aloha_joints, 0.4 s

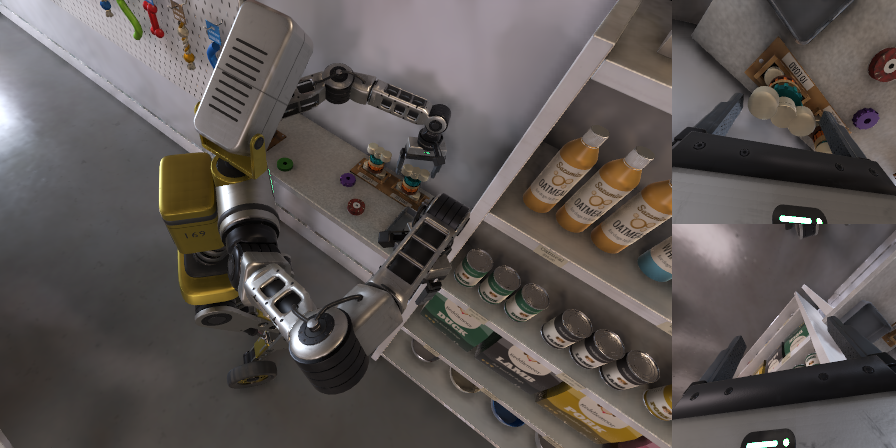R joints -19 127 38 109 -53 90 -142, 365 -289 260, 0 0 -100, 0 100 0, 110. L joints 103 12 -110 51 111 -85 109, 583 110 115, 0 0 -100, -96 29 0, 103. Torso joints 369. Base. Camera 53 -572 925, 23 53 -81, 96 -25 11
[1.797, 0.204, -1.921, 0.889, 1.934, -1.482, 1.907, 0.94, -0.336, 2.217, 0.659, 1.906, -0.924, 1.574, -2.484, 1.00, 0.369, 0.000, 0.000, 0.000]

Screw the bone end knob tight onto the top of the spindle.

[1.796, 0.204, -1.921, 0.884, 1.933, -1.483, 1.903, 0.79, -0.336, 2.217, 0.659, 1.906, -0.924, 1.574, -2.484, 1.00, 0.369, 0.000, 0.000, 0.000]
